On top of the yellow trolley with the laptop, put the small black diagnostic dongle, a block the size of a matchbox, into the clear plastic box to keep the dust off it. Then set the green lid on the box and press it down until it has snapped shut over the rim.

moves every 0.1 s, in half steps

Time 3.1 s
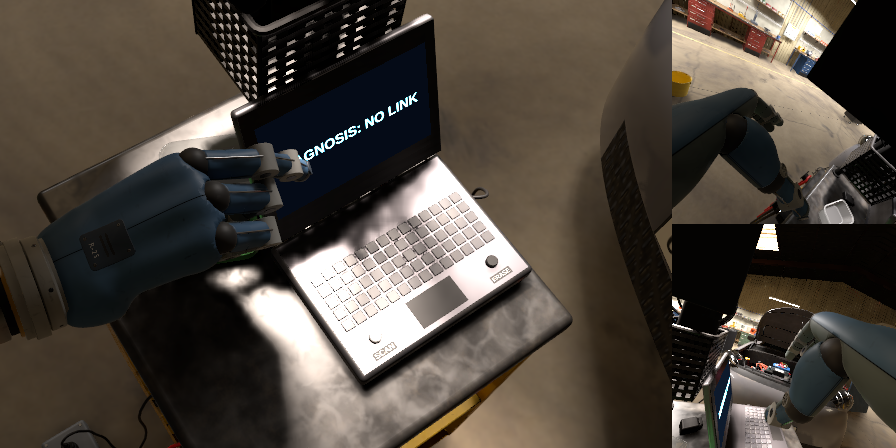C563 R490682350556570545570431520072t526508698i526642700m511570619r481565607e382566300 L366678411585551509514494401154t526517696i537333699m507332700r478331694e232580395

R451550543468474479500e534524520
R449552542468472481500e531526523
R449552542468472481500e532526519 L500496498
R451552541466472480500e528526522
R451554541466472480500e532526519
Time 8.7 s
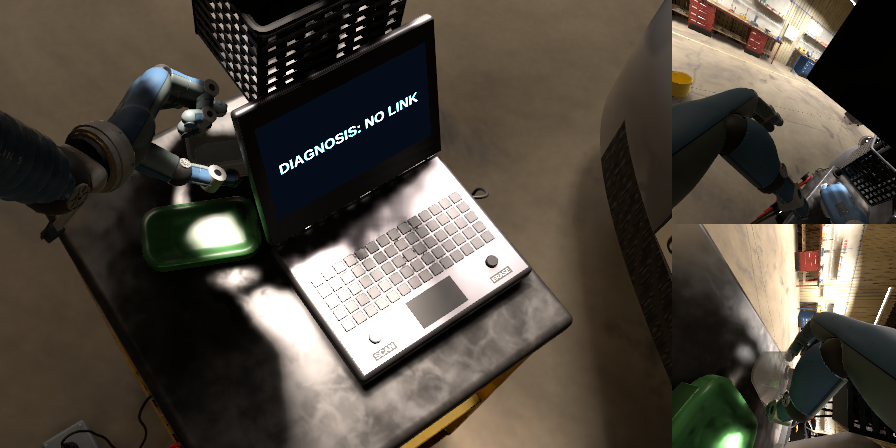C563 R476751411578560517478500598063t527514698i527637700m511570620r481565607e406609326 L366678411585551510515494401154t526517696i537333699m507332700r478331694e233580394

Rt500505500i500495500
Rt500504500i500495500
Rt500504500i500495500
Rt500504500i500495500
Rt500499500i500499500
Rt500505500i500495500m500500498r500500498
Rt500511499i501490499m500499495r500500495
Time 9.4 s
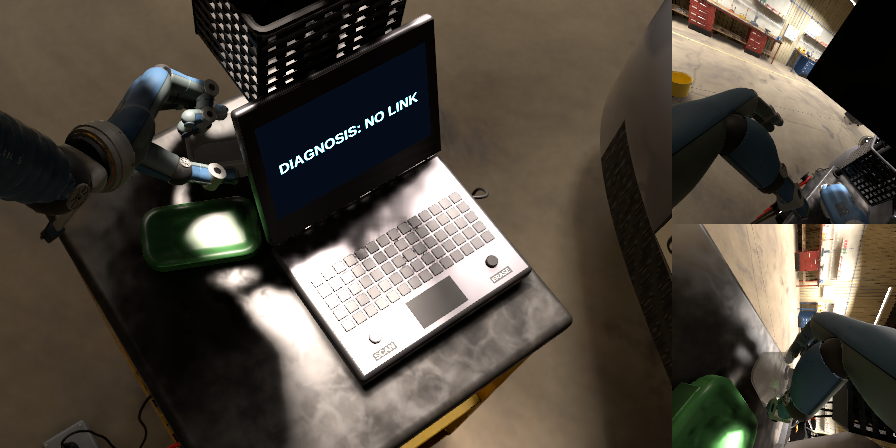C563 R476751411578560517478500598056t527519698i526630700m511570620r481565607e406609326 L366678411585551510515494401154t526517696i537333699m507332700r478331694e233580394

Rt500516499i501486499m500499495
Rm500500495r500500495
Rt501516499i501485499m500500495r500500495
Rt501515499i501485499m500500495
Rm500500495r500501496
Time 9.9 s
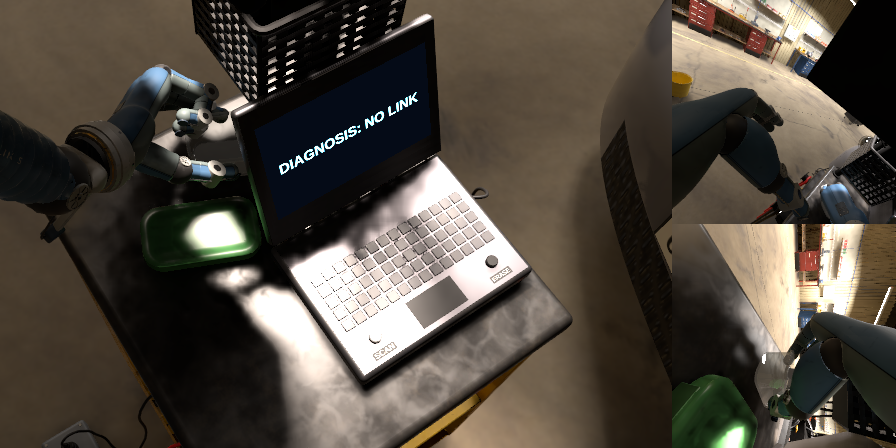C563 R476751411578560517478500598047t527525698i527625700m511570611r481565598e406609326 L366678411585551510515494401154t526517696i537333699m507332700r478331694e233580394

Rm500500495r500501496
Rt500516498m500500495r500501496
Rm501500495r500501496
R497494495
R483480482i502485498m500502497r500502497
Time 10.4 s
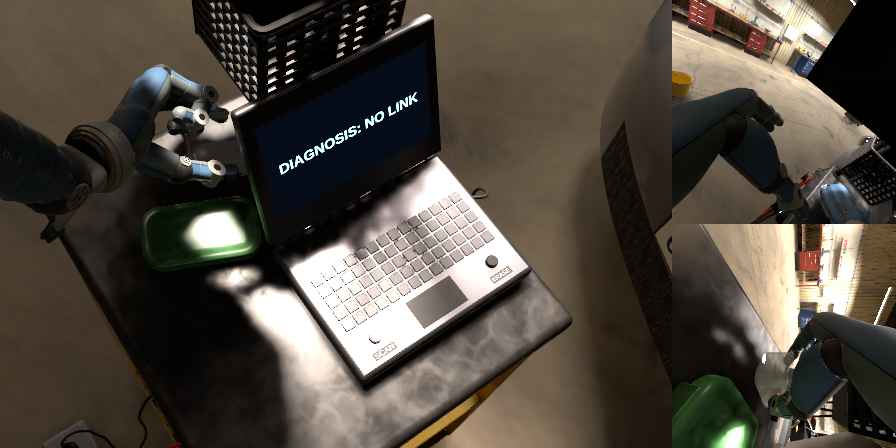C563 R476751411578560517478500598046t527525698i526625700m511570603r481567592e406609326 L366678411585551510515494401154t526517696i537333699m507332700r478331694e233580394

R464464466e482468492
R447448447e470448487
R437442431500502498500e461438483
R439448414
R443458399498504499500
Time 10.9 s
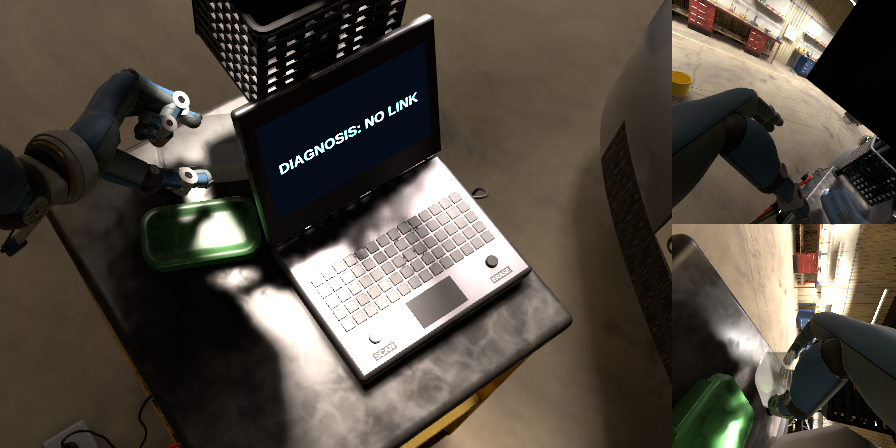C563 R466742401578560518478499597047t527525698i527625700m511572601r481568590e400597323 L366678411586551510515494401154t526517696i537333699m507332700r478331694e233579394

R454474384
R464484375498504500500
R481492367498506500500e514474476
R498496362
R519500363
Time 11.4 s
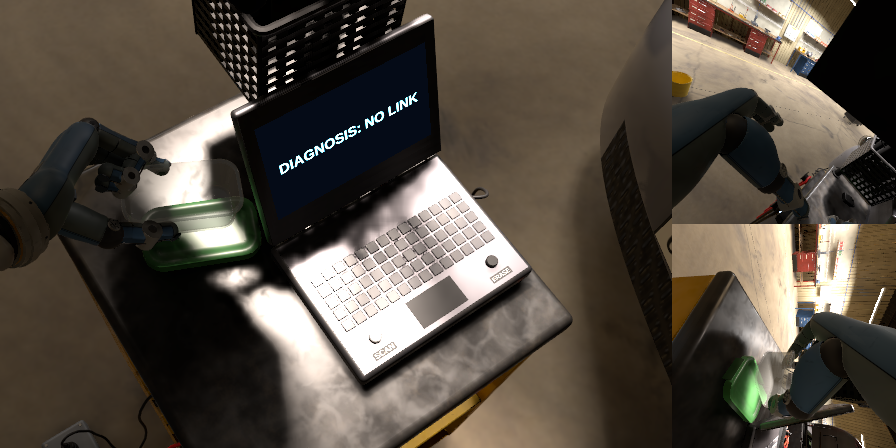C563 R458738380578560517479499598047t527525698i527625700m511572601r481568590e400589317 L366678411586551510515494401154t526517696i537333699m507332700r478331694e233580394

R535506367
R551512374
R560520380
R563532391
R560544402e580548484
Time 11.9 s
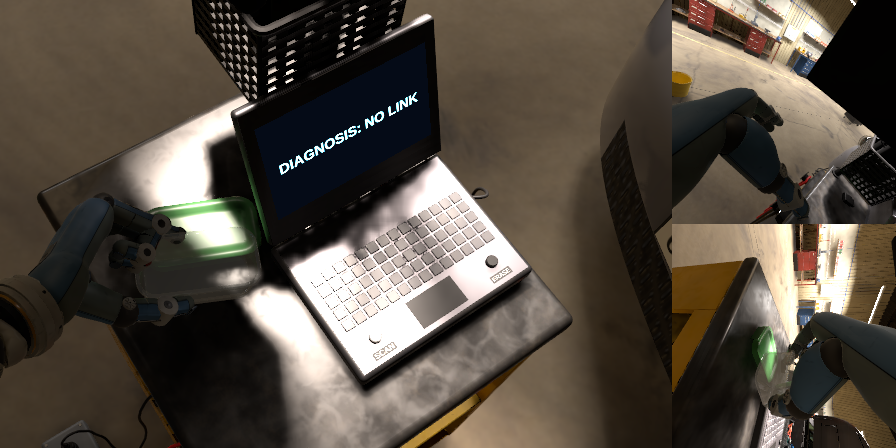C563 R467741352578560517479499598047t527525698i527625700m511572601r481568590e415590310 L366678411586551510515494401154t526517696i537333699m507332700r478331694e233580394

R549548424498504499500e570556493
R537546441e555554498
R525538461e536546505
R516528473e523536509
R508516483e512524507
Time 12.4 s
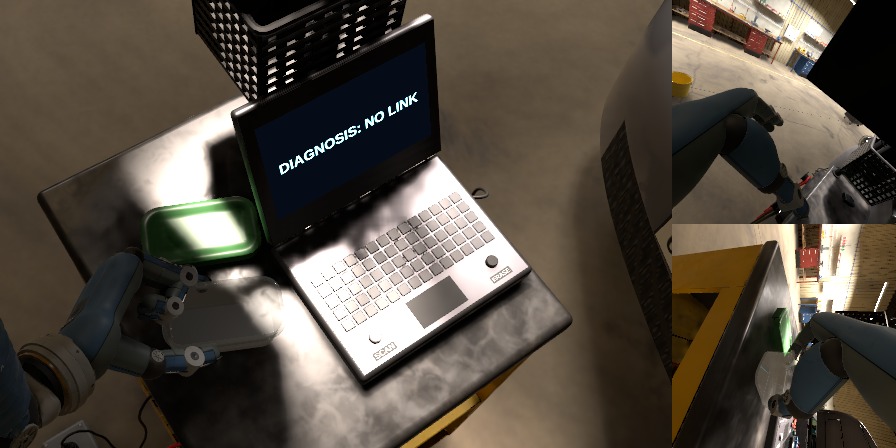C563 R475750341578560516480500598047t527525698i527625700m511572601r481568590e426600308 L366678411585551510515494401154t526517696i537333699m507332700r478331694e233580394

Re503514505
hold
hold
hold
hold
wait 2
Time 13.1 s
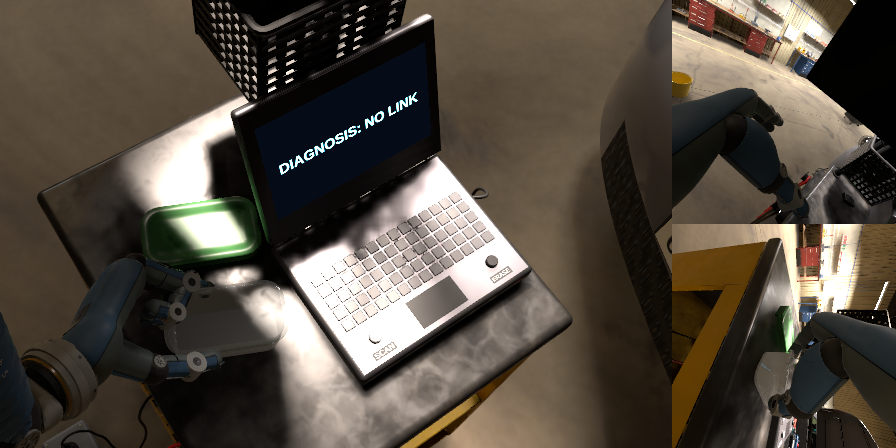C563 R475751340579560515481500598047t527525698i527625700m511572601r481568590e427601308 L366678411585551510515494401154t526517696i537333699m507332700r478331694e233580394

R496496499
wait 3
R498498499t501511499i501489499r500501500
Rt500504500i500496500r500501500
Rt500499500i500501500r500499500
Rt500498500i500502500r500499500
Rt500497500i500503500
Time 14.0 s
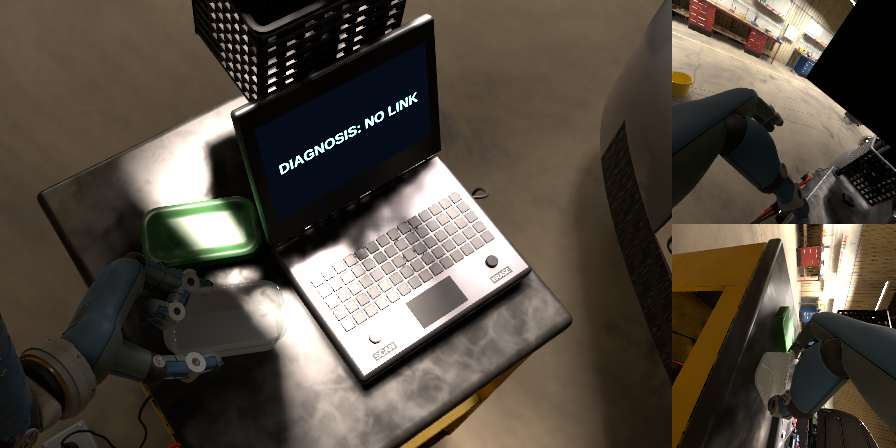C563 R475751340579560515481500598050t527523698i527627700m511572601r481568590e427601308 L366678411585551510515494401154t526517696i537333699m507332700r478331694e233580394

Rt500496500i500504500
Rt500487500i500512500m500498508r500498507
Rt500488500i500511500m500499509r500498508
Rt500492500i500506500m500501511r500498509
Rt500499500m500500510r500499509
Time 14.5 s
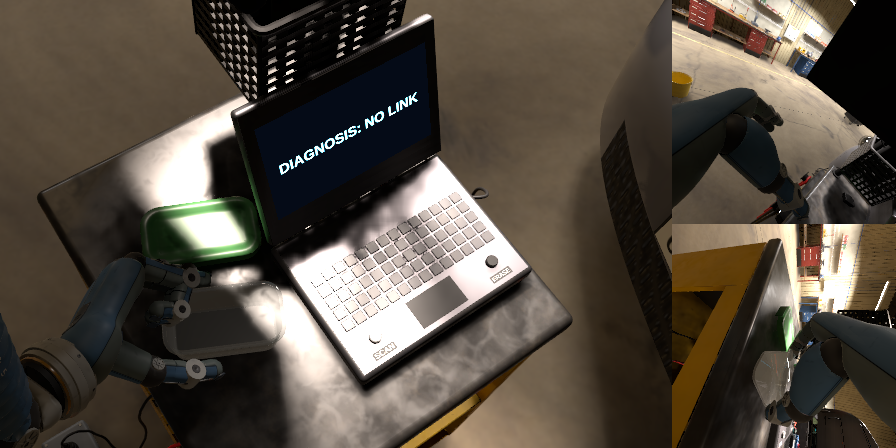C563 R475751340579560515481500598069t527510698i527639700m511571611r481566598e427601308 L366678411585551510515494401154t526517696i537333699m507332700r478331694e233580394

R500494498i500499500m500499508r500499507
R500476498m500499505r500500505
R498456499
R497438503r500500501
R496432516500502500500m500500501
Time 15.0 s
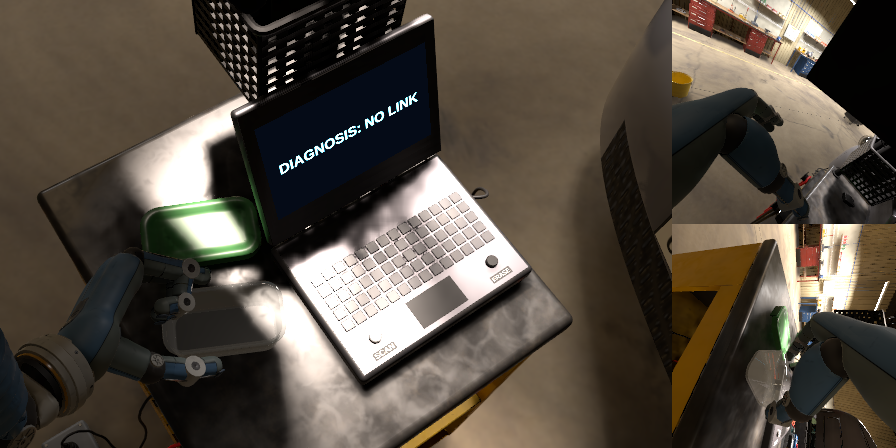C563 R475748340579560515481500598067t527511698i527638700m511570619r481565606e425596307 L366678411585551510515494401154t526517696i537333699m507332700r478331694e233580394

R492446550499508496500
R486466590499514494500
R482486624500518492500
R481498643499522490500e389526584
R481506647499524490500
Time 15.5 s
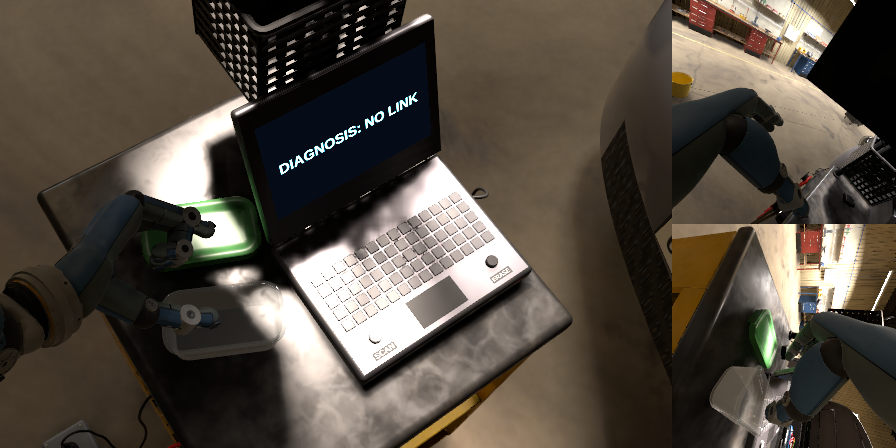C563 R474740357582557507490502600067t527511698i527638700m511570620r482565606e408591314 L366678411585551510515494401154t526517696i537333699m507332700r478331694e233580394

R484510648501524489500e412554576
R486514650501522489500e459564558
R494520648503522489500e491576548
R504526647501522487500e517592543 L501496496
R516530645501522487500e533608541
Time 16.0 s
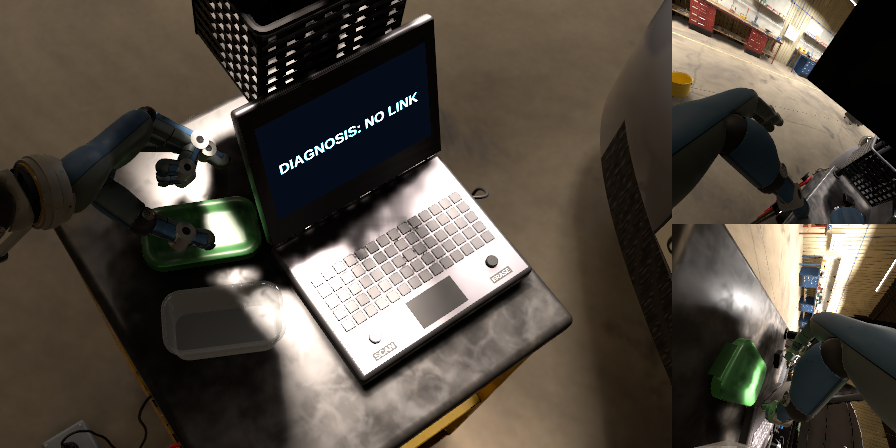C563 R474743386586550490510503599067t527511698i527638700m511570620r482565606e396603327 L366678411585551510515494401154t526517696i537333699m507332700r478331694e233579394

R529532639501520487500e541622539
R544534627501518487500e531636542
R556534608501514489500e524636537
R564534589501510489500e522634530
R570530573504506493500
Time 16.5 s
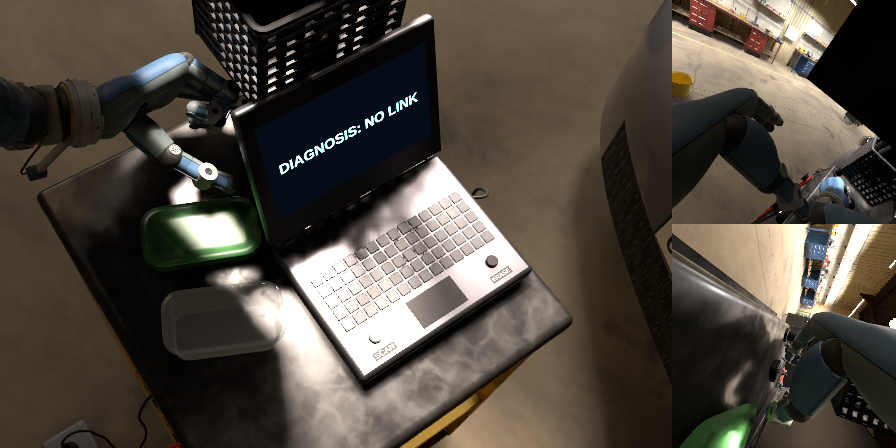C563 R484750411587542473527505596067t527511698i527638700m511570620r482565606e400627335 L366678411585551510515494401154t526517696i537333699m507332700r478331694e233579394

R575528561507504494500
R581524552508504498500
R581522543508502500500
R575516535509502502500
R562512524509500502500
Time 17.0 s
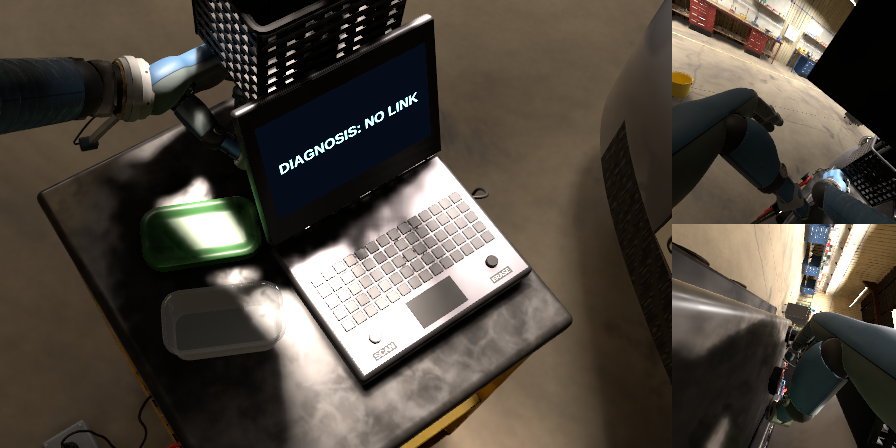C563 R499755422585541468534503594067t527511698i527638700m511570620r482565606e407647336 L366678411585551510515494401154t526517696i537333699m507332700r478331694e233579394

R538504513
R521502503
L499496496
hold
hold
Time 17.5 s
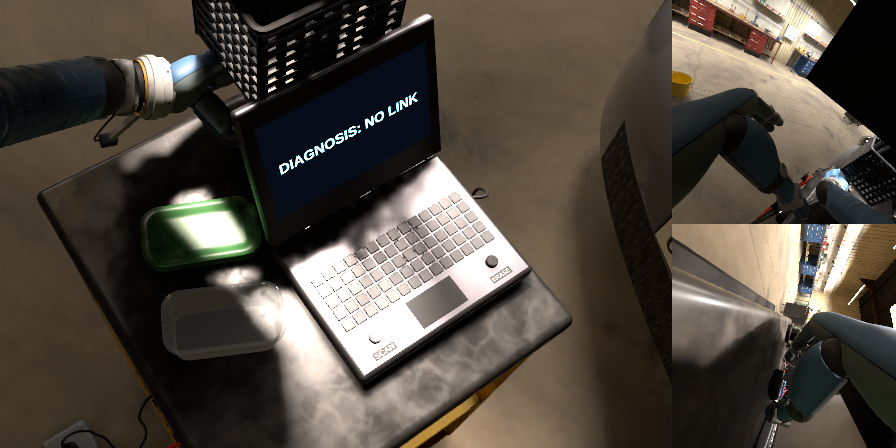C563 R504757424585543469534501594067t527511698i527638700m511570620r482565606e409651335 L366678411585551510515494401154t526517696i537333699m507332700r478331694e233579394

R500496498
R509500496t500508500i500492500
R525504492502500501500t500511500i500488500
R542508485t500511500i500488500
R549510483t500510500i500495500
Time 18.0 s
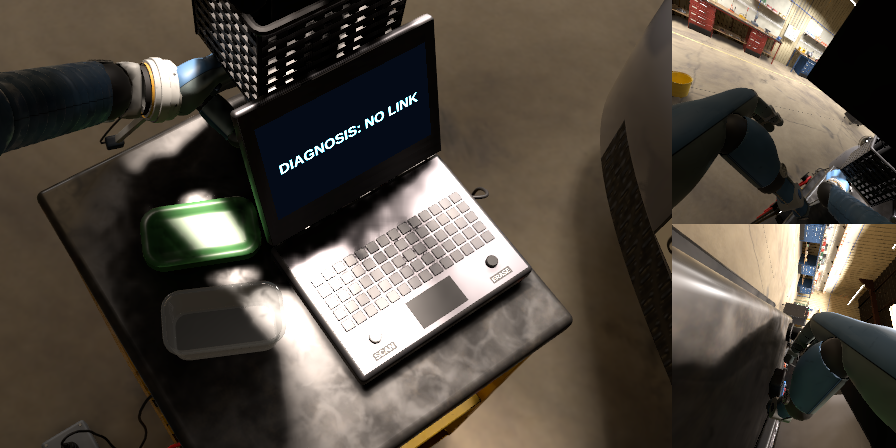C563 R507758423585543469534500594052t527521698i527627700m511570620r482565606e411653334 L366678411585551510515494401154t526517696i537333699m507332700r478331694e233579394

R549508483503498503500t500502500i500495500
R544504487503498505500t500502500i500496500
R531502490503498505500t500503500
R516498492i500497500m500500499
Ri500499500m499500500
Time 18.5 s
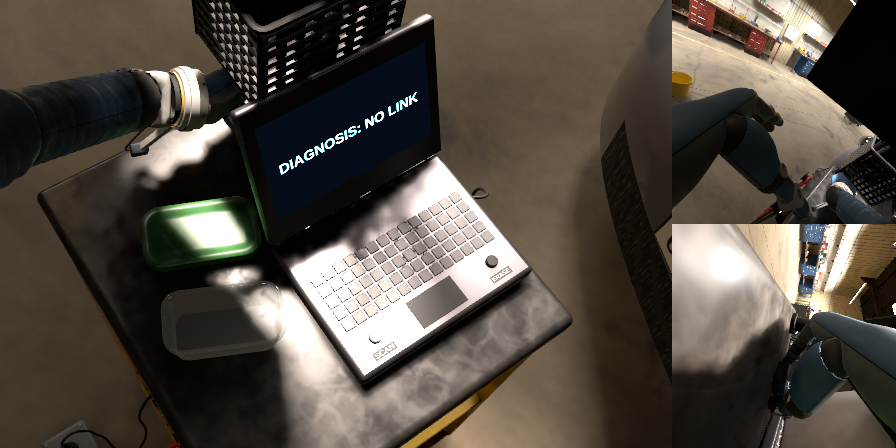C563 R515759421584546470533500594043t527527698i527622700m511570620r482565606e415655332 L366678411585551510515494401154t526517696i537333699m507332700r478331694e233579394

hold
Rm500500501
hold
Rt500506500i500496500
Rt500508500i500495500
Rt500508500i500495500
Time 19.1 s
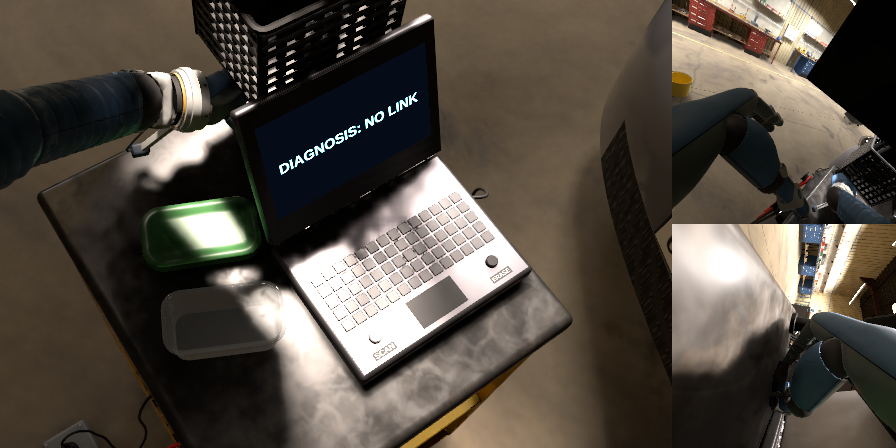C563 R515759421584546471533500594038t527531698i527620700m511570620r482565606e415654332 L366678411585551510515494401154t526517696i537333699m507332700r478331694e233579394

Rt499507500i500495500
Rt499507500i500495500
R499496496t499506500i500495500
Rt500506500i500494500
Rt500500499i500499500
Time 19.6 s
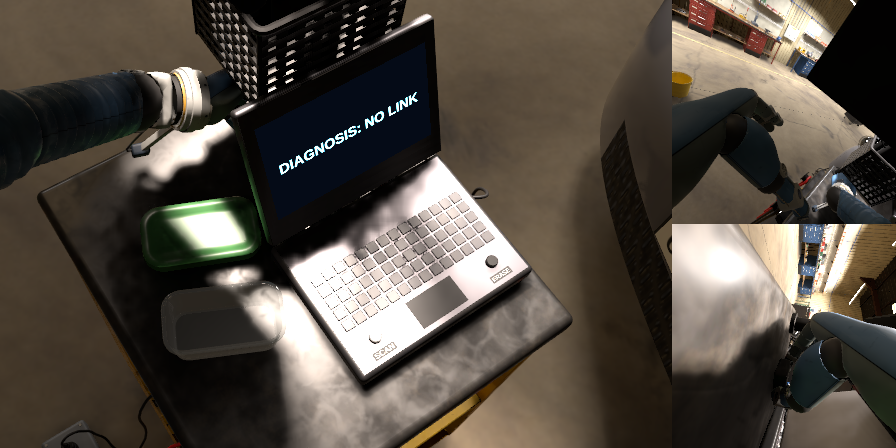C563 R515759421584546471533500594025t526541698i527613700m511570620r482565606e415654332 L366678411585551510515494401154t526517696i537333699m507332700r478331694e233579394

Rt500504499i500496499m500500499r500500499
Rt501508498i501492498m500500495r500500496
Rt501511498i501489498m500499495r500500495
Rt501511498m500499495r500500495
Rm500500495r500500495
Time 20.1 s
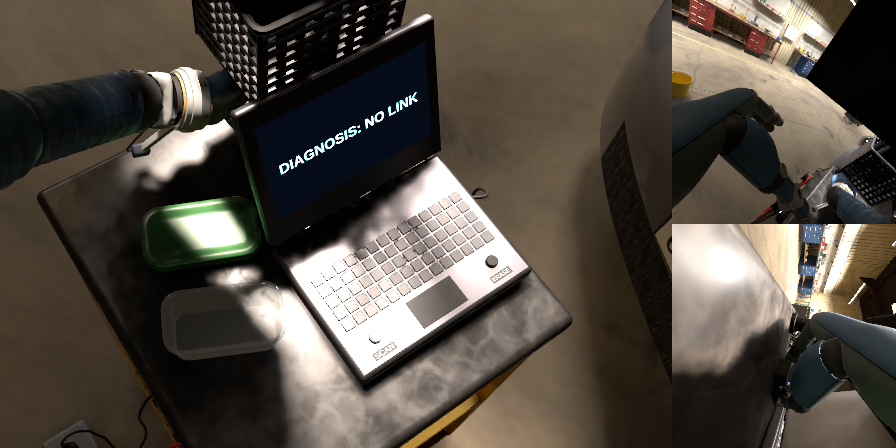C563 R516759422584546471533500594022t526542698i527611700m511569615r482565602e415654332 L366678411585551510515494401154t526517696i537333699m507332700r478331694e233579394

Rm500500495r500501495
Rm500500495r500501496
Rm500500495r500501496
Rm500500495r500501496
Rm500500495r500501496
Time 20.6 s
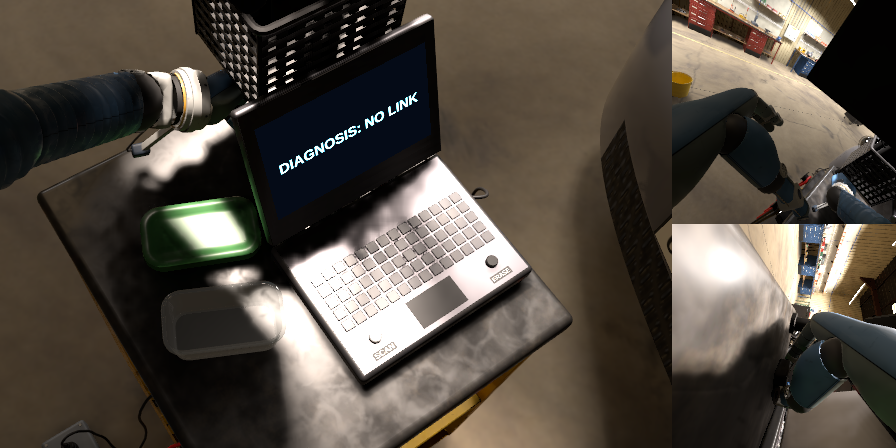C563 R516759421584546471533500594022t526542698i527611700m511569606r481566594e415654332 L366678411585551510515494401154t526517696i537333699m507332700r478331694e233579394

hold
R498496492m500502497r500502498
hold
hold
hold
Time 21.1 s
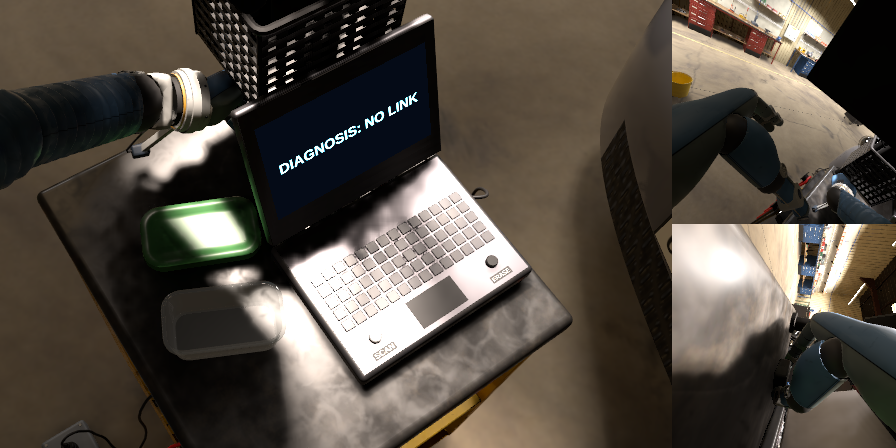C563 R516759421584546471533500594023t526542698i527611700m511571602r481569591e416654332 L366678411585551510515494401154t526517696i537333699m507332700r478331694e233579394

hold
R481492488
R463488483500500498500
R444484475499500494500
R435480471498500492500
R425478465498502492500
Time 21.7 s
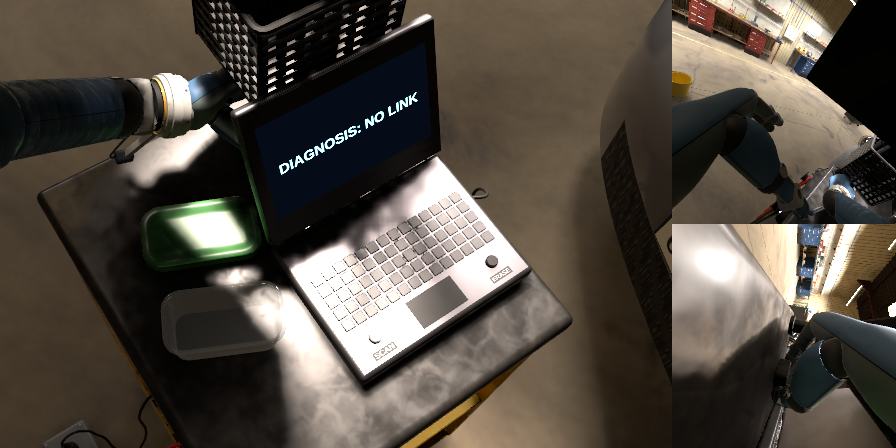C563 R508758418585544472532499595023t526542698i527611700m511571602r481569591e412647333 L366678411585551510515494401154t526517696i537333699m507332700r478331694e233579394

R416474461498502492500
R408470453499506494500
R404466446499510496500
R406460437504516501500
R412454429508520506500
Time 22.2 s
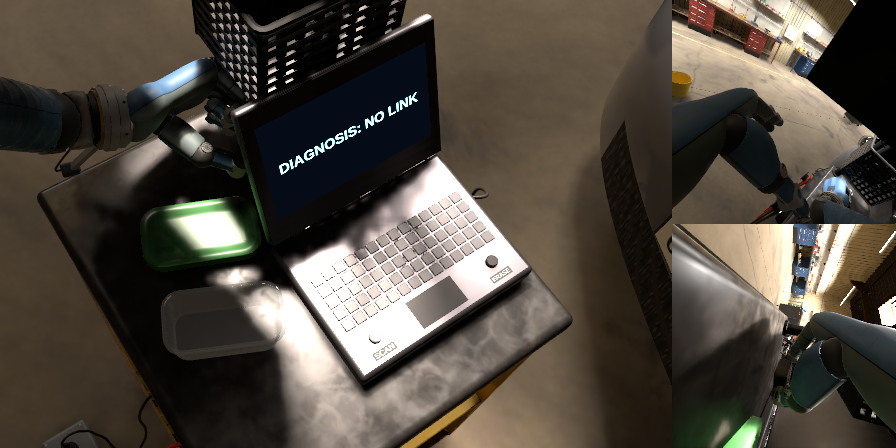C563 R490752410586542472533496594023t526542698i527611700m511571602r481569591e403633335 L366678411586551510515494401154t526517696i537333699m507332700r478331694e233579394

R423450423514528515500
R436448419518532520500
R450452416520536524500
R462456415523538525500
R472460414523540525500
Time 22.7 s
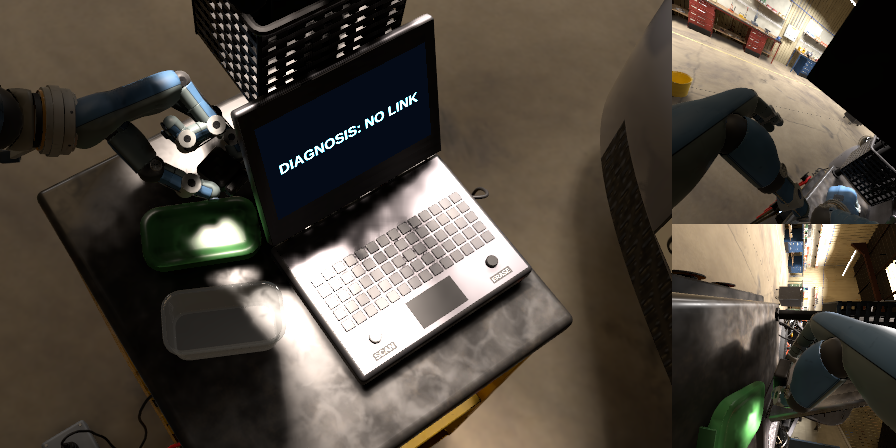C563 R477745396576555465548489587023t526542698i527611700m511571602r481569591e402614330 L366678411586551510515494401154t526517696i537333699m507332700r478331694e233579394

R479462417525540527500
R485464415523538525500
R489466414523538525500
R496468412523538525500
R504468410523538525500
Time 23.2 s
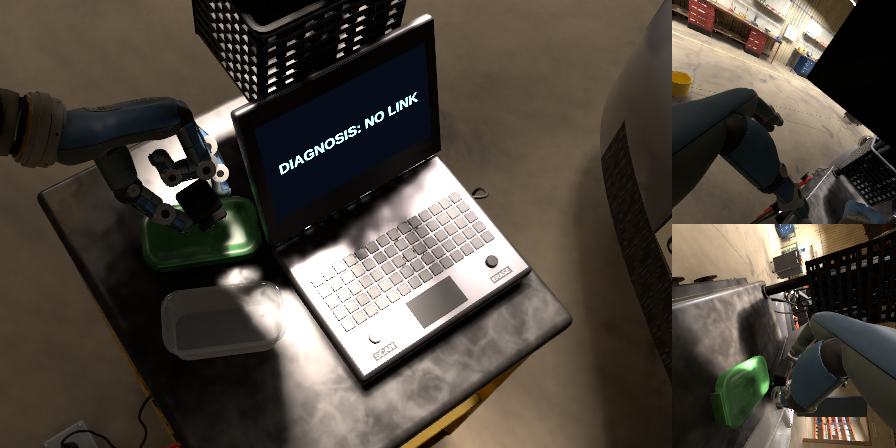C563 R471739378554575461571484568023t526542698i527611700m511571602r481569591e410599319 L366678411586551510515494401154t526517696i537333699m507332700r478331694e233580394

R513470406523538525500
R523472403523538525500
R534476399523538525500
R545480394521536526500
R551488392520534524500
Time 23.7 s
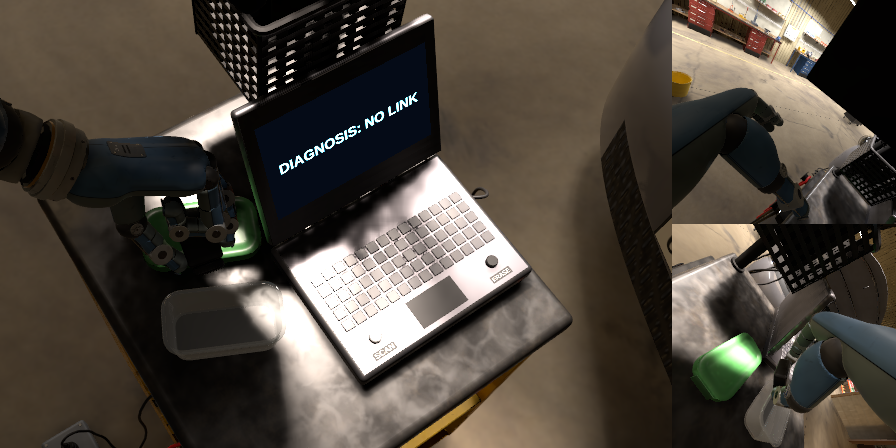C563 R474735359531589465588487546023t526542698i527611700m511571602r481569591e423588301 L366678411586551510515494401154t526517696i537333699m507332700r478331694e233580394

R554494396518530520500
R548500412513524517500
R537502433509518512500
R521502460
R510498481
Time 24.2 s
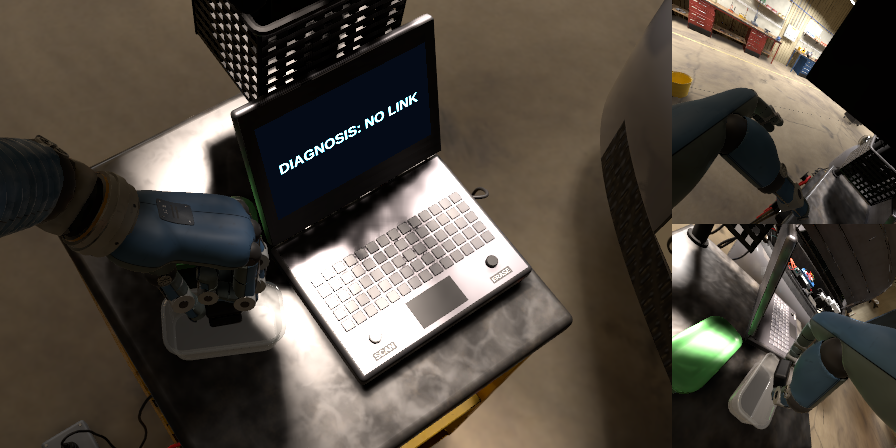C563 R482736343515595472595494531023t526542698i527611700m511571602r481569591e435585283 L367678410585551510515494401154t526517696i537333699m507332700r478331694e233580394

hold
hold
hold
R497496497
R498508499497504497500t500508498i501492498m500501499r500500499
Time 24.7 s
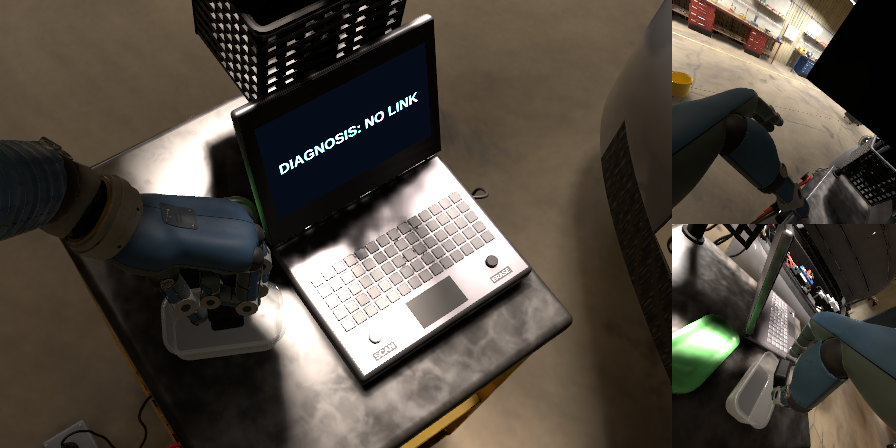C563 R483736342515595471595494530023t526542698i527611700m511571602r481569591e436585283 L366678411585551510515494401154t526517696i537333699m507332700r478331694e233579394

R500528498493508496500t500507499i501493499
R498548500488510493500t500506499i501494499
R499562502485510491500t500506499i500495499
R497562503488508493500t500505499i500496499m500500501r500500501
R496558499492506494500m500500502
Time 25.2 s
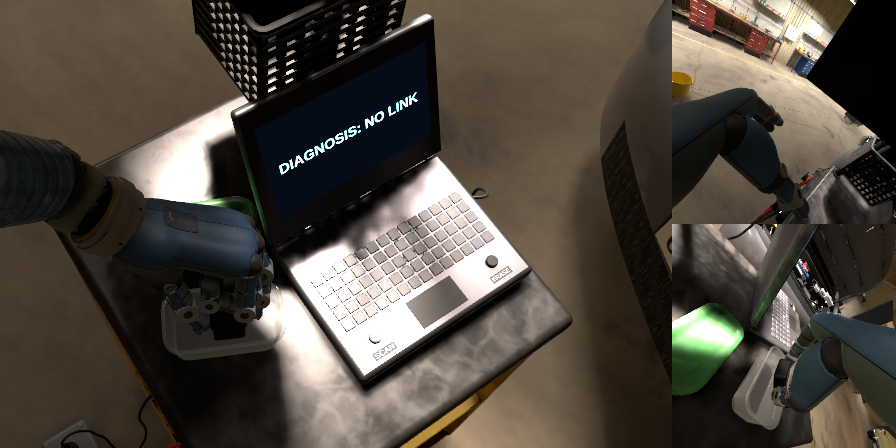C563 R483745342516591463597493524024t526542698i527612700m511572601r481569590e434593295 L366678411585551510515494401154t526517696i537333699m507332700r478331694e233579394

R498550499m500499502r500499502
R497544497m500499502r500499502
R498534499m500499502r500499502
R498524499i501496500m500500502r500500502
R498516500t501504499m500500502
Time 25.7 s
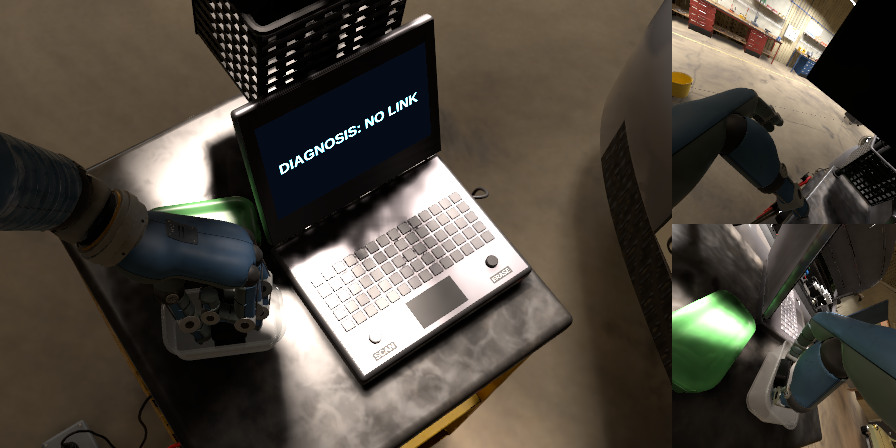C563 R483754341517590461597492523024t526542698i527612699m511571604r481567593e434600301 L366678411585551510515494401154t526517696i537333699m507332700r478331694e233579394

R498510500
R498510499
R498508499
R498506499
hold
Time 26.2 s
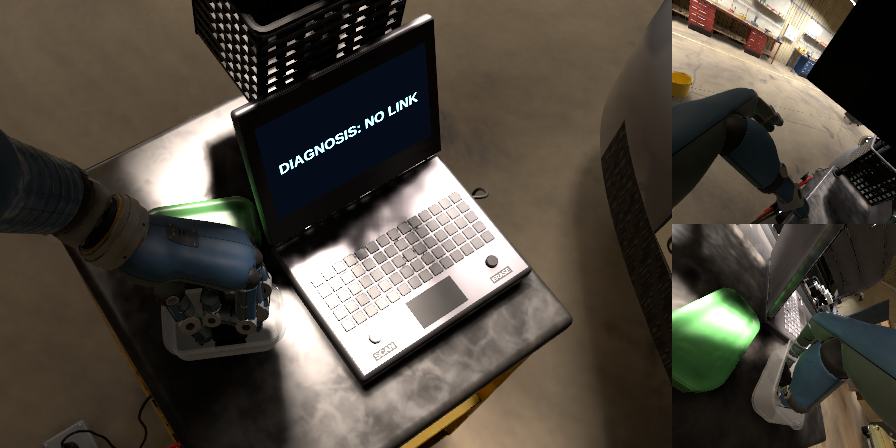C563 R483756342517591461597492523024t526542698i528612700m511571606r481568594e434602302 L366678411585551510515494401154t526517696i537333699m507332700r478331694e233579394

hold
Rt501503500i500497500m500500501r500499501
Rt500501500i500499500m500500501r500500501
Rt500499500i500501500m500500499r500501500
Rt500497500i500502500m500500499r500501499
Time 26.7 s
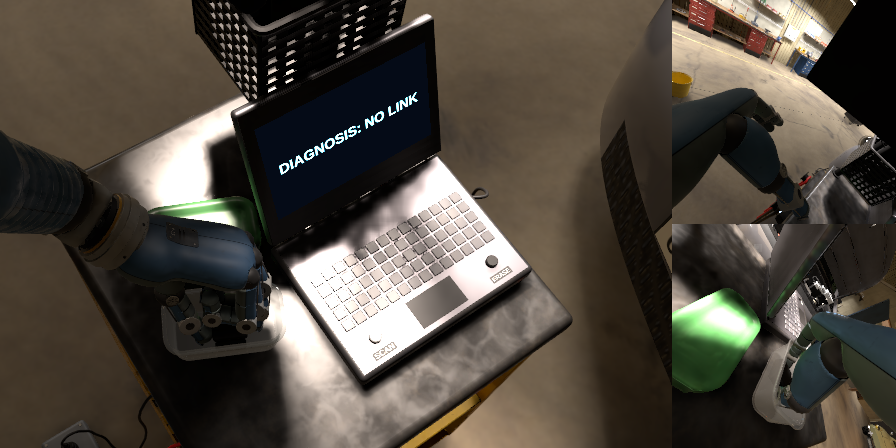C563 R483756342517591461597492523024t525542698i527613700m511571606r481568594e435602302 L366678411585551510515494401154t526517696i537333699m507332700r478331694e233579394

Rt501496500i500503500
R500500498t501496500
hold
Rt502496501i500503500
hold
Rt502496501
R500496498t502496501
R500482498t502496501
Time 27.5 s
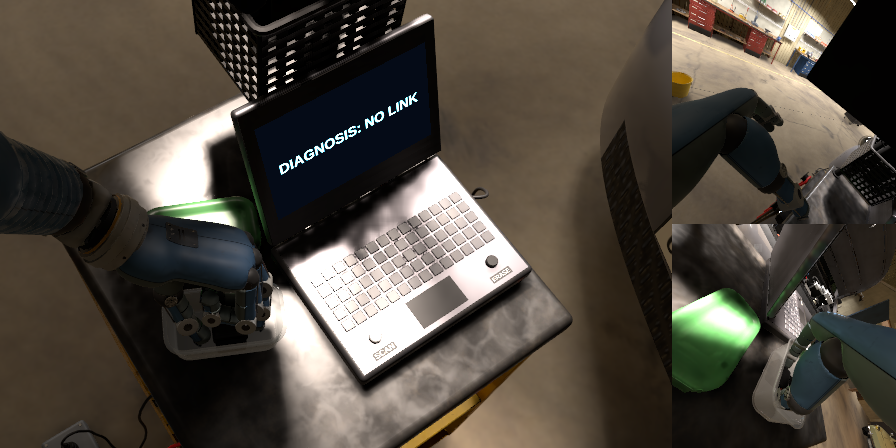C563 R483756342517591462597491523028t524539697i527615700m511571605r481568593e435602302 L366678411585551510515494401154t526517696i537333699m507332700r478331694e233579394

R500462498t502496500i500503499
R498446499502502500500i500502499
R497438497502502501500t500499500i500498500m500499506r500498505
R495442495507506502500i500497500m500500509r500498508
R494452493511512503500i500497500m500500510r500499508
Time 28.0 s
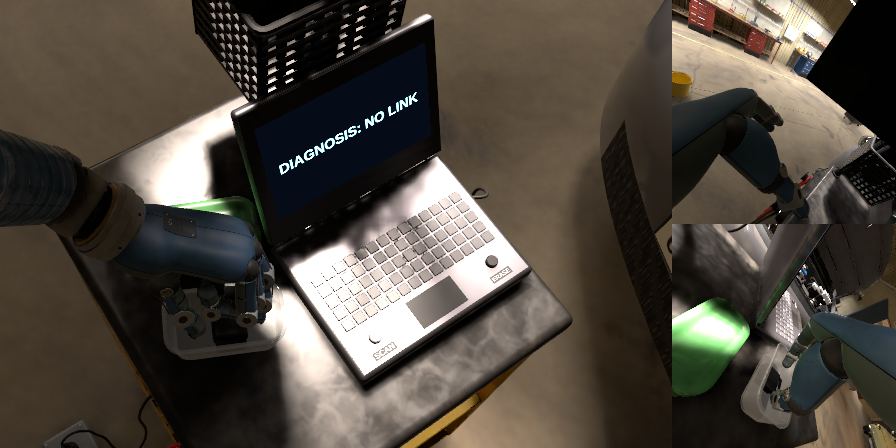C563 R483749342517591463597491522032t526535698i527617700m511570609r482567596e434595298 L366678411585551510515494401154t526517696i537333699m507332700r478331694e233579394

R493460496515516502500i500498500m500500508r500498507
R492468494515516502500m500500504r500498505
R492474494515514502500m500500503
R492480494511512503500r500500502
R495486497507508502500
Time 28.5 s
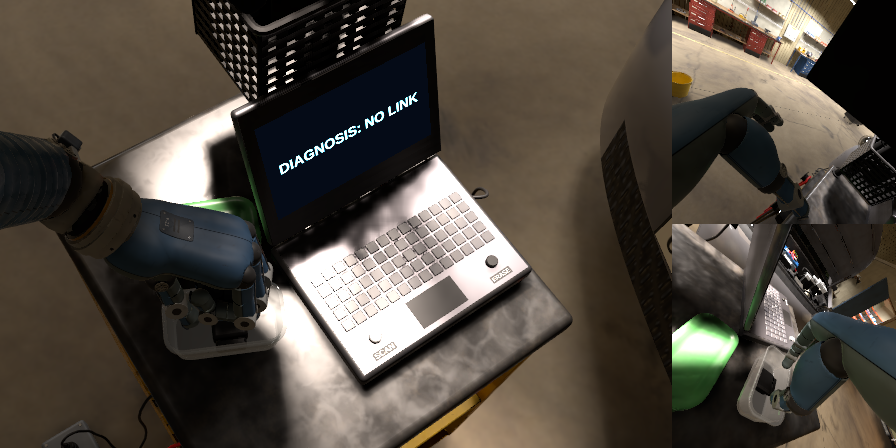C563 R482742342512595471599491512031t526535698i527615700m511570619r482564606e435590291 L366678411585551510515494401154t526517696i537333699m507332700r478331694e233580394

R495492497
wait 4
R498496499
hold
R498496500
hold
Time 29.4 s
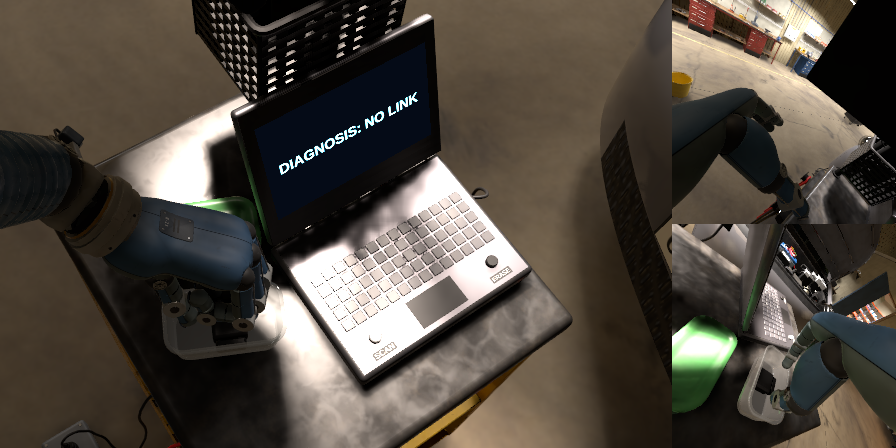C563 R481741342510596472599492509031t526535698i527615700m511570619r482565607e435590290 L366678411585551510515494401154t526517696i537333699m507332700r478331694e233579394

hold
hold
R494492500507508496500t500496500i499504500
R490486502513514493500t500488500i499512500
R485480506518522489500t500480500i499520500
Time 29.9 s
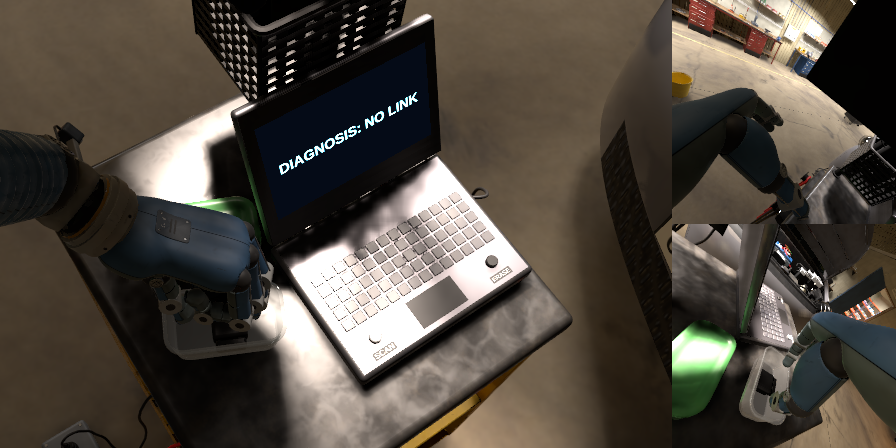C563 R481741342511596476599489504043t526528698i526623700m511570619r482565607e435589290 L366678411585551510515494401154t526517696i537333699m507332700r478331694e233579394

R482478509521524486500t501475500i500524500
R478478512523528484500t500482500i500517500
R476480512523530484500
R475484515525532483500
R471486518525532485500
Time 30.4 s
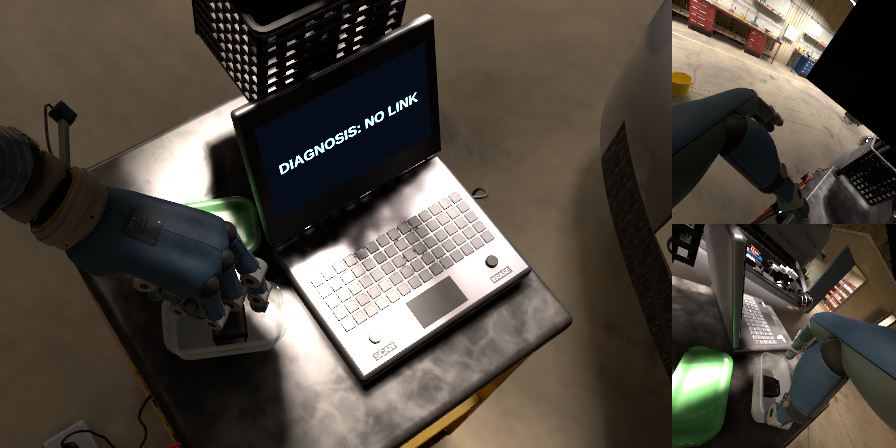C563 R477737346519598490596480481075t526506698i526643700m511570619r482565607e430588295 L366678411585551510515494401154t526517696i537333699m507332700r478331694e233579394

R470490520527534483500
R467492523527534483500
R467498525527536483500
R464500528527534483500
R464502528529534482500
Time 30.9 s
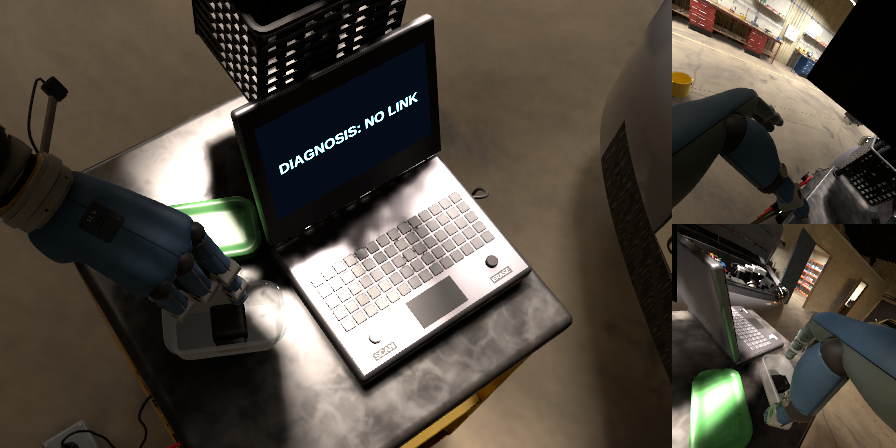C563 R472736351529596501586475456075t526506698i526643700m511570619r482565607e423591304 L366678411585551510515494401154t526517696i537333699m507332700r478331694e233579394

R464502528529534482500
R464504528529534482500
R464504528529536482500
R462506530529534484500
R462506530529534482500
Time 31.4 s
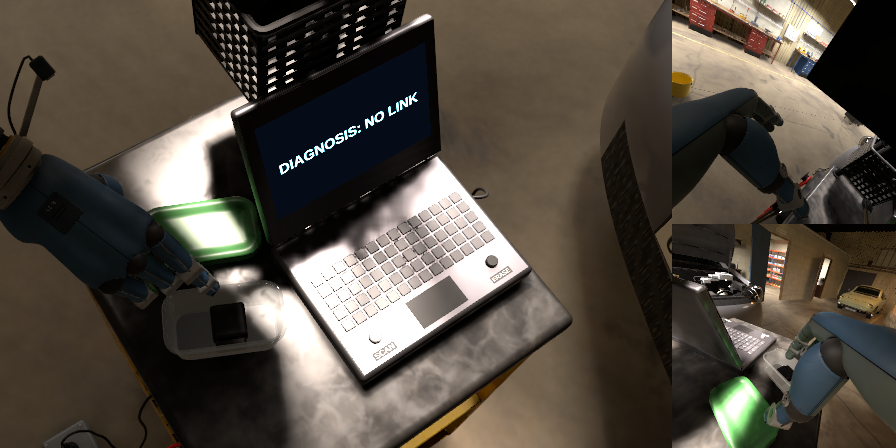C563 R465737359544589512567477429075t526506698i526643700m511570619r482565607e416597314 L366678411585551510515494401154t526517696i537333699m507332700r478331694e233579394

R464508530529534482500
R465510532529534482500
R467514531529534482500
R467518533529534484500
R469526533529534484500
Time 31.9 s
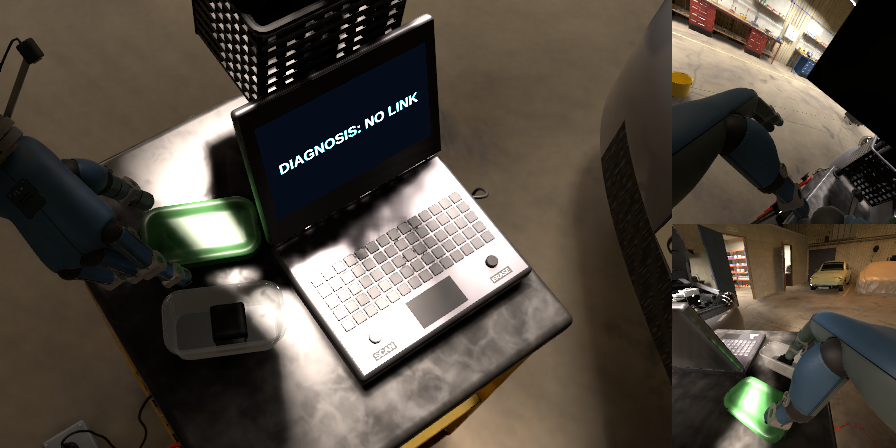C563 R459739366559579516543485411075t526506698i526643700m511570619r482565607e409606324 L366678411585551510515494401154t526517696i537333699m507332700r478331694e233579394

R473532534529532484500
R477540533527530485500
R483546529525526485500
R487544524520520489500
R492536517516514492500
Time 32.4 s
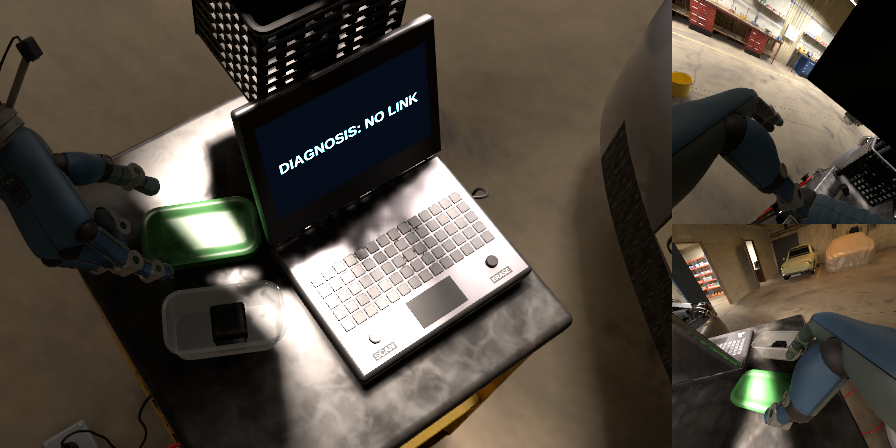C563 R456748373570569514523497403075t526506698i526643700m511570619r482565607e403620332 L366678411585551510515494401154t526517696i537333699m507332700r478331694e233579394

R496522507511508495500
hold
hold
R500498498
hold
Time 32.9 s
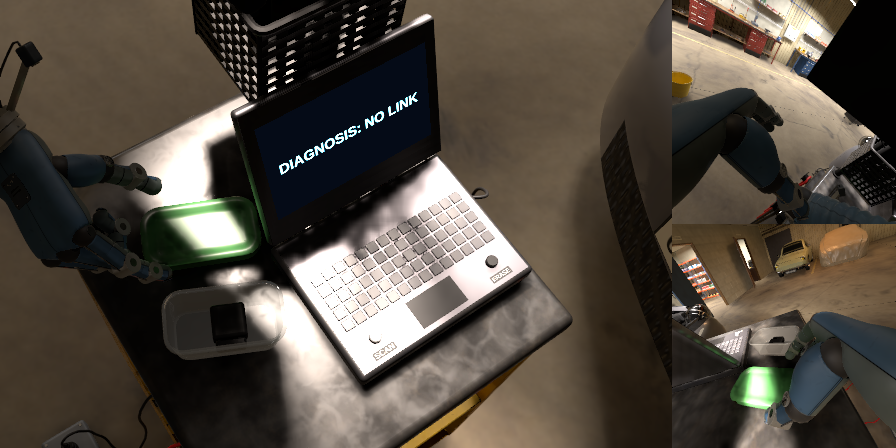C563 R455750374572568515520500402075t526506698i526643700m511570619r482565607e402624333 L366678411585551510515494401154t526517696i537333699m507332700r478331694e233579394

hold
hold
hold
R503498497
hold
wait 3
